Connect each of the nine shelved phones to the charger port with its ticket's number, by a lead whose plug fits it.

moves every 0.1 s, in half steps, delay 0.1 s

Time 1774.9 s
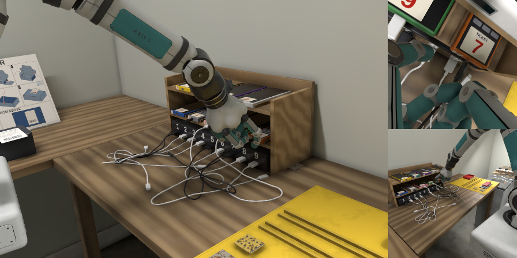C520 R525593477542586530534515407042t500454646i479507590m516522647r513503614l509492615e419484426

Rt500523500m496494500
hold
Rt500505500
Rt500501500
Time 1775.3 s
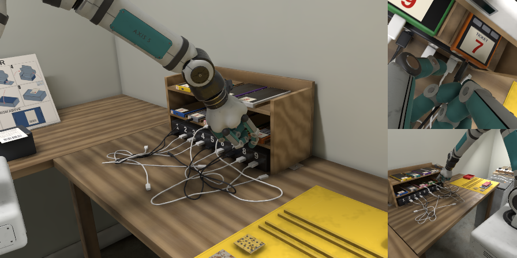C520 R525593477542586530534515407023t500476646i479507590m512517647r513503614l509492615e419484426

hold
Rt500501500
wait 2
R498498499496506495500t500501499r499496496l502504496
R496500500490512492500t500500499
R494500503490516492500t500500499
R495498502490516492500t500501499r499496496l502504496
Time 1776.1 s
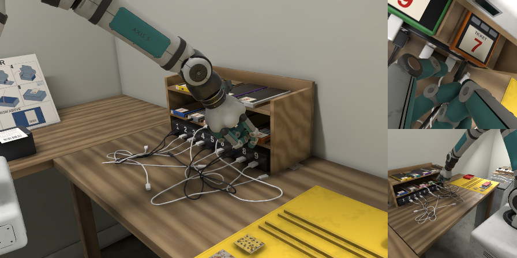C520 R525593477546585525530511405022t500478645i479507590m512516647r513503615l509492616e418483427

Rt500502499
Rt500502499
hold
Rt500501499
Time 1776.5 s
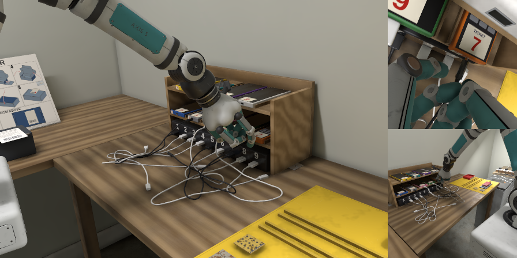C520 R524593477550585518524506403021t500479644i479507590m512516647r513503615l509492616e417483429

Rt500502501m498498500
hold
Rt500502501
Rt500502501m499498500
Rt500502501m499498500
Rt500502501m499498500
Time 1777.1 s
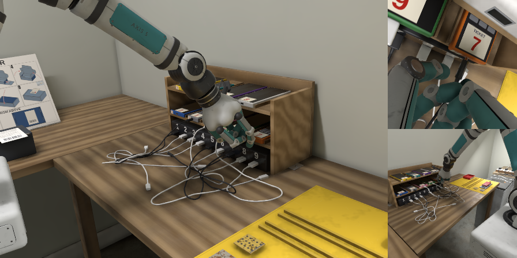C520 R524593477550585518524506403017t500482645i479507590m510514647r513503615l509492616e417483429

Rt500502501m499498500
Rt500502501m498498500
Rt500503501
Rt500504500m498498500
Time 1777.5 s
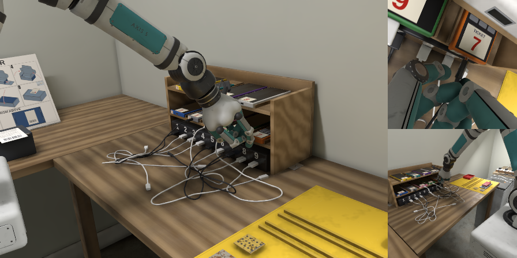C520 R524593477550585518524506403014t500484647i479507590m509512647r513503615l509492616e417483429

Rt500506498m499498500
Rt500507497m499498499
Rt500507496m498497499
Rt500507497
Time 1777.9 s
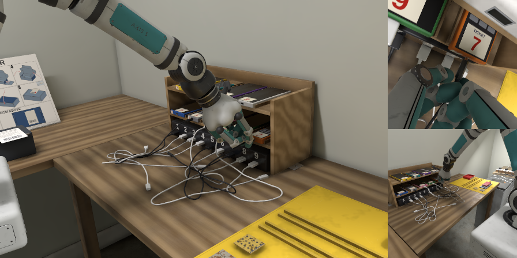C520 R524593477550585518524506403008t500490645i479507590m507510647r513503615l509492616e417483429

Rt500507496
Rt500508495m499497499
Rt500508496
Rt500508495
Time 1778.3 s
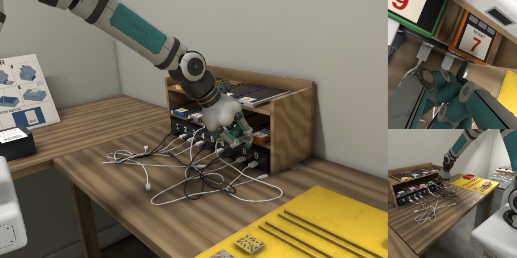C520 R524593477550585518524506403005t500495643i479507590m507511647r513503615l509492616e417483429

Rt500504497
Rt500499500m499495498
hold
hold
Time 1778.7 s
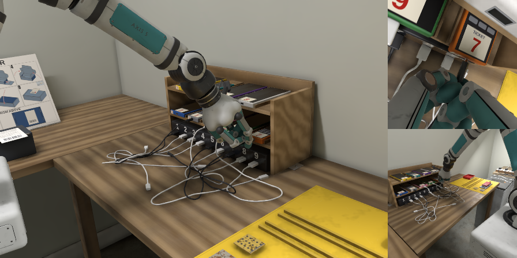C520 R524593477550585518524506403005t500495644i479507590m506510647r513503615l509492616e417483429

Rt500500499
Rt500499500
Rt500498500
Rt500499500
Rt500496501m502502500
Rt500496501
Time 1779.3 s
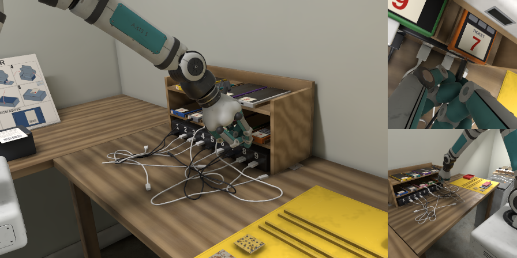C520 R524593477550585518524506403006t500492644i479507590m506509647r513503615l509492616e417483429

Rt500496501
Rt500496501
Rm500499500
hold
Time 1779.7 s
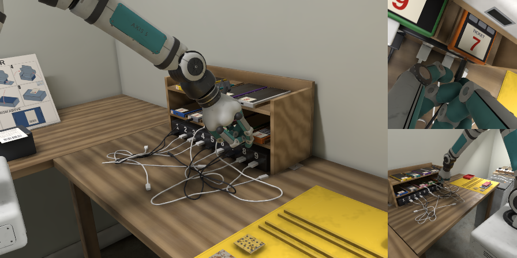C520 R524593477550585518524506403011t500487645i479507590m508511647r513503615l509492616e417483429

Rm499499499
Rt500501499
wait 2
Rt500501499
R499496497502496501500t500501499
R499496497503494502500t500502499
R499494497503496502500t500502499
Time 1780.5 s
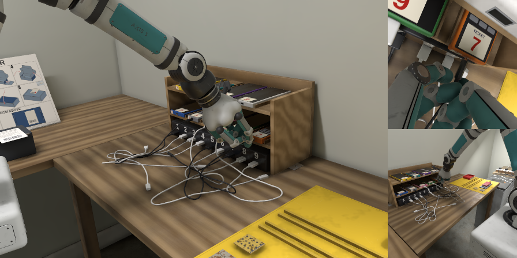C520 R524593477549585519526507404009t500488644i479507590m507510646r513503615l509492616e417483428

R499496497503496502500
R499496497503496502500t500501499
Rt500501499
Rt500502499
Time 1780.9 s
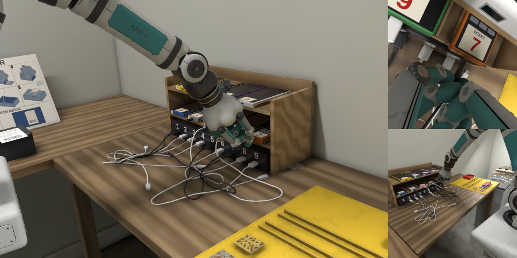C520 R524592477548585522528509404008t500490643i479507590m507510646r513503615l509492616e417483427

hold
Rt500501499
Rt500507497m499498500
Rt500508496
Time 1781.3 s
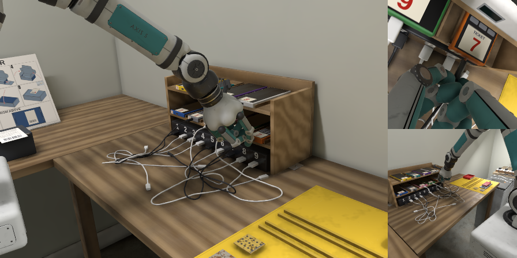C520 R524592477547585523528510405007t500491642i479507590m507510646r513503615l509492616e417483427

Rt500508496
Rt500508496m499498500
Rt500508495
hold
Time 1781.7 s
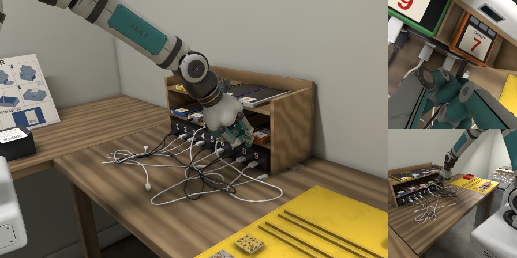C520 R524592477547585523528510405004t500498640i479507590m508512648r513503615l509493616e417483427

Rt500505497
Rt500503498l502504496
Rt500502498
hold
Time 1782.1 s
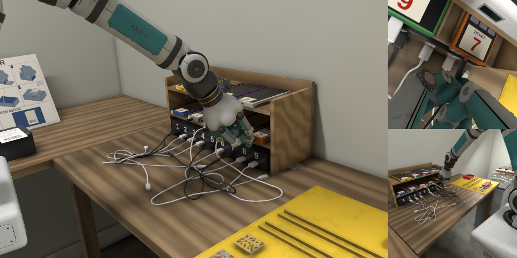C520 R524592477547585523528510405003t500499639i479507590m507512649r513504615l509493616e417483427

hold
R498500499498500499500t500500502r497485487l507512484
Rt500499503
R498500499498500499500
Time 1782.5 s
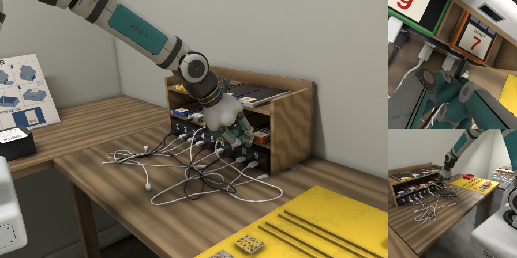C520 R524592477548585522528509404002t500499639i479507590m507510648r513504614l509493615e417483428

R499500502497500496500t500500501m499498500r497485487
Rt500501499
R500500500498500499500
R500500500498500499500t500499502
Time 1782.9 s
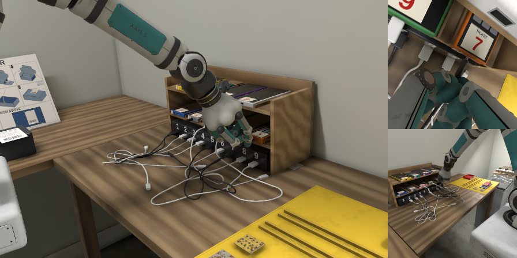C520 R524593477549585521528507404003t500497641i479507590m507509648r513503614l509493615e417483428

R500500500t500498503m499498499
Rt500497503
Rt500498502
Rm496494496
Rm494491493
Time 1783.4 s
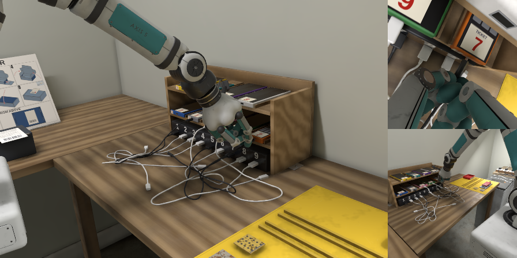C520 R524593477550585520528506404005t500493645i479507590m506509648r513503614l509493615e417483428

Rm494491493
Rt500501499
Rt500506495
Rt500508493
Rt500509493
Rt500510492
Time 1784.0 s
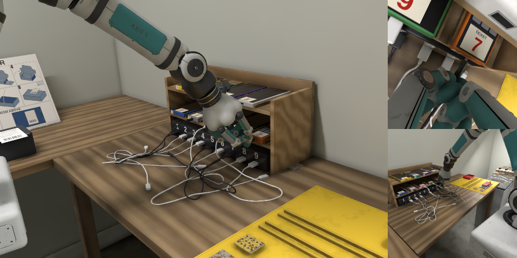C520 R524593477550585520528506404003t500495643i479507590m505508646r513503614l509493615e417483428

hold
hold
Rt500492503m503504500
Rt500482504m507508500
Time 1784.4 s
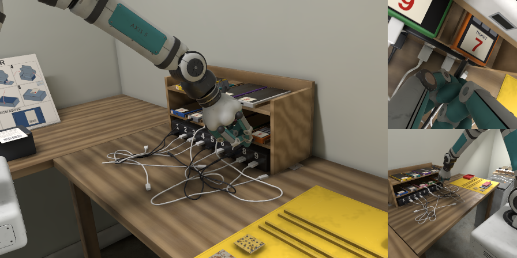C520 R524593477550585520528506404002t500497640i479507590m505509646r513503614l509493615e417483428

Rm507507501
Rt500492501m506506501
Rt500504498m500500501
Rt500507497m497497500
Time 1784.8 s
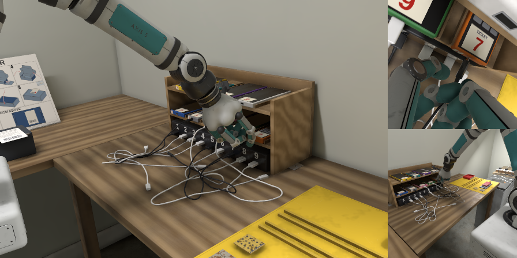C520 R524593477549585520528506404018t500482644i479507590m512516647r513503614l509493615e417483428

Rt500507497
Rm498497499
hold
hold
R500500496503494504500
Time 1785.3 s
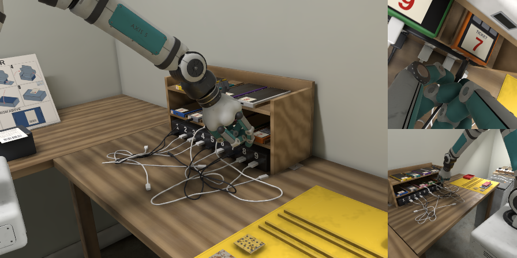C520 R524593477549585520528506404010t500490641i479507590m509512647r513503614l509493615e417483428

R502500492506488506500
R503500490508488507500
R504500493506488506500t500499501
R502498497503492502500
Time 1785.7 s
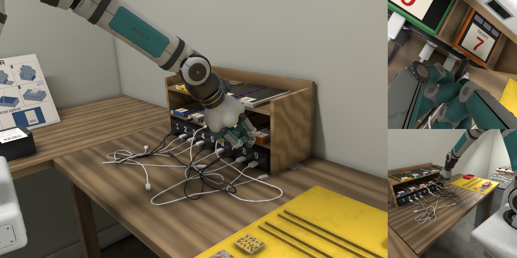C520 R525593476545586526534510407010t500490640i479507590m509512646r513503614l509493615e418483427

Rt500499501
Rt500500499
Rt500499500
Rt500505501m496494500
Rt500505502
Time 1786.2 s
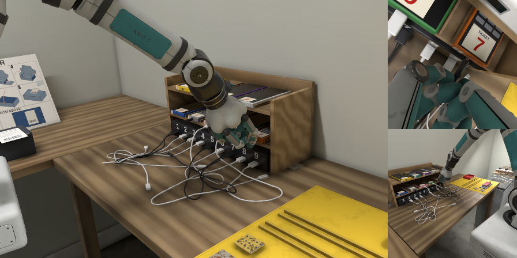C520 R525593476543586529537512408010t500489641i479507590m509512646r513503614l509493615e419484426

Rt500503503
Rt500504501
Rt500506499m496494498
Rt500507496m495492496
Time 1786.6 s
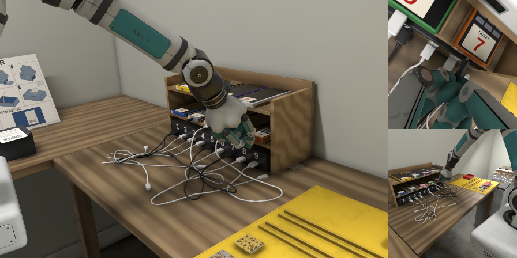C520 R525593476543586529537512408005t500493644i479507590m506509648r513503614l509493615e419484426

Rt500508494m493489494
Rt500505494m493487491
Rt500501496m493486490
Rt500498498
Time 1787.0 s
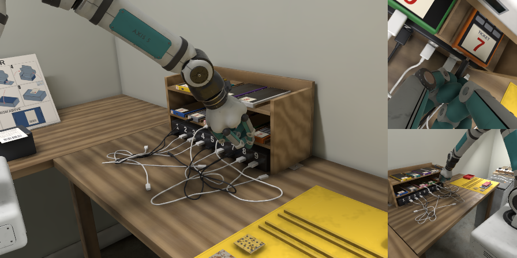C520 R525593476543586529537512408003t500495643i479507590m505509648r513503614l509493615e419484426

hold
hold
Rt500508496m500501500
Rt500514490m500501501
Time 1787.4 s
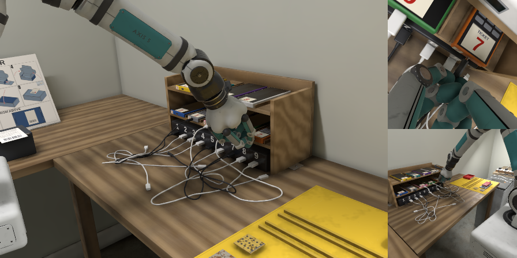C520 R525593476543586529537512408004t500491642i479507590m505506646r513503614l509493615e419484426

R500498500497500498500t500516489m500501501
R500498500496500495500t500514489m498497499r497485486
R502498501496500495500m497491496
R500500500494500494500t500505495m496489494
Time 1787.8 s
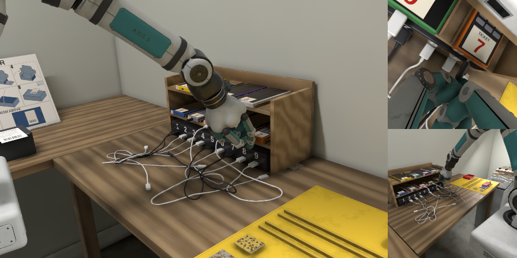C520 R525593476545585527537509408001t500500636i479507590m506510649r513503614l509493615e418483427

R500500500494500494500t500499502m496486492
R499500502496500495500t500497503m496485490
R502500501496500495500t500496503m495484490
R502500501493498496500t500495502m495483489
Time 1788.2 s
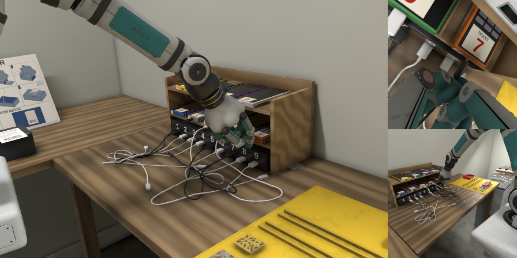C520 R525593477548585523538505407000t500499637i479507590m505508647r513503614l509493615e418483427

R503502504493498496500t500496501m496487492
R503502504496500495500t500498500m498496498
Rt500500501m499499500
R503502504500500500500t500502500m500500501
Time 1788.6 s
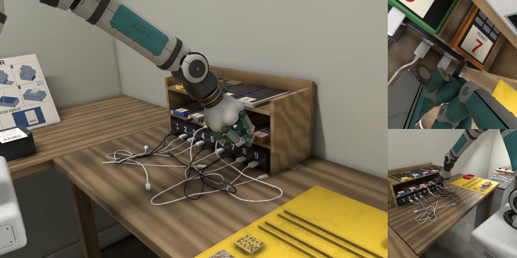C520 R526593477551584520538499408001t500496637i479507590m504506646r513503614l509493615e417483428

R503502502t500503502
R504502500t500504502m501498499
R504500500t500505500m501495498
R506502501t500504497m501492496
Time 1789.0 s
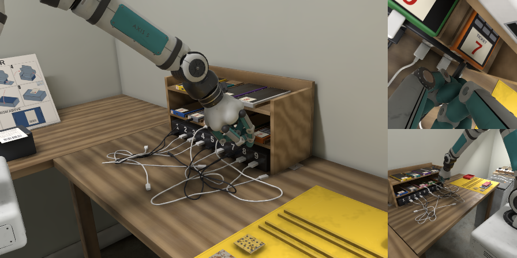C520 R526592477550584520538499408001t500500637i479507590m505510648r513503614l509493615e418483428

Rt500501497m500494498
Rt500496499m499496498
Rt500494500m499497499
Rt500494500
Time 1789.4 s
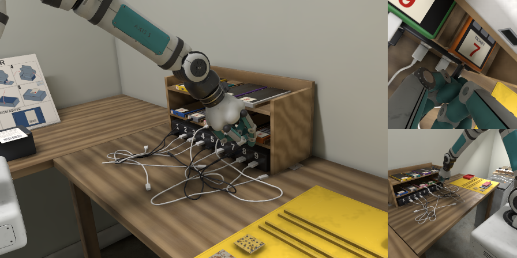C520 R527593477550584520538499408001t500499635i479507590m505509648r513503614l509493615e418484429

Rt500496498m499496498
Rt500500498m498494497
Rt500485500m506508501
Rt500483504m506508501
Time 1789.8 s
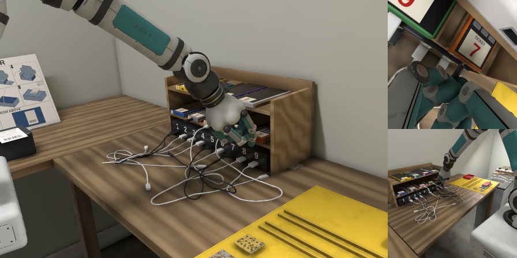C520 R527593477550584520538499408003t500494634i479507590m506508647r513503614l509493615e418484429

Rt500481505m506508501
Rt500479505m506508500
Rt500482503m505507499
Rm503504499
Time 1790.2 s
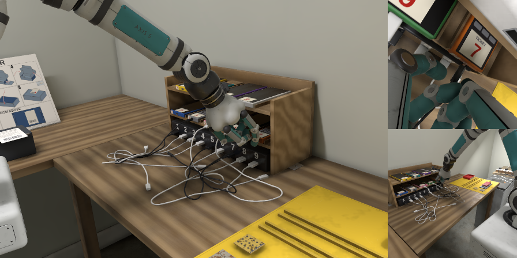C520 R527593478550584520538499408028t500469639i479507590m513517648r513503614l509493615e418484429

hold
hold
hold
hold
R495498497505504503500
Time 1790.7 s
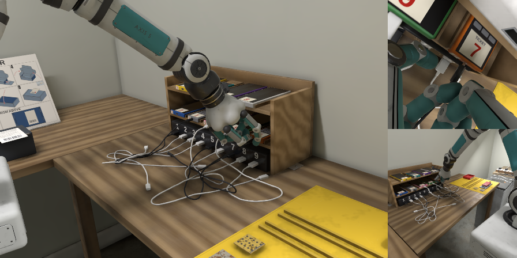C520 R527593477550584520538499408036t500461640i479507590m515520647r513503614l509493615e418484429

R492498498509508505500t500499501
R491498495510510506500
R491500495510510508500t500499501
Rt500499501
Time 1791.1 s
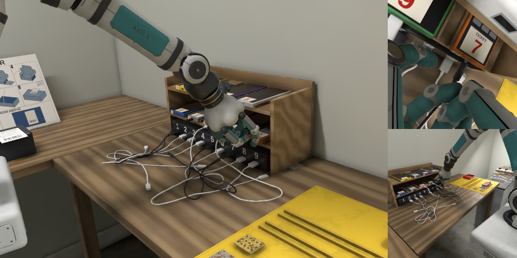C520 R525593477548585522532506406036t500460641i479507590m515520647r513503614l509493615e418483428

Rt500499501
R498498499t500499501
Rt500498502
Rt500510501m497497500
Rt500521501
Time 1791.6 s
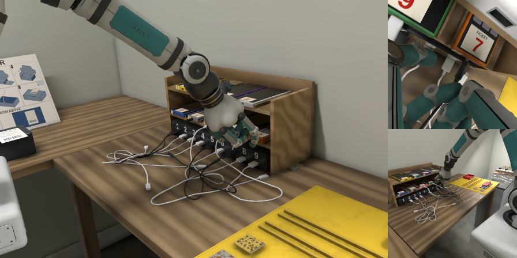C520 R525593477547585522531508405037t500458643i479507590m515520647r513503614l509493615e418483428

Rt500519501m498497500
Rt500510501
Rt500501502
hold
